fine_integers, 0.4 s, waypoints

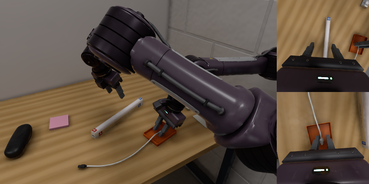R 446 255 21, 16 32 -93, 92 29 26, 24. L 615 381 124, 22 -34 -91, -84 -54 0, 60. Camera -73 512 541, 81 -27 -51, -32 -95 -1
44593,25466,2080,-17597,-24791,-5564,2376,61506,38120,12391,25375,-13834,5357,6030

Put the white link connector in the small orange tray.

44349,24941,3636,-17600,-24793,-5553,2390,61520,38114,12384,25376,-13833,5355,6030
